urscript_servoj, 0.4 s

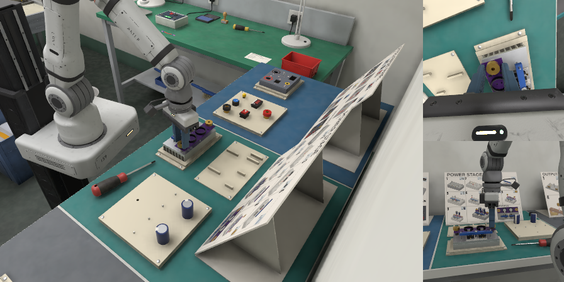R joints 0 9 124 0 47 117, 454 2 78, 0 0 -100, -89 46 0, 29. Torso joints 418. Camera 790 -610 671, -28 71 -65, 92 39 3
servoj([-0.0036, 0.1562, 2.1708, 0.0038, 0.8184, 2.0457])
rq_move(188)
set_torso([0.418])

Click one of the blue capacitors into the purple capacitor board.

servoj([-0.0012, 0.1499, 2.1662, 0.0036, 0.8296, 2.0433])
rq_move(167)
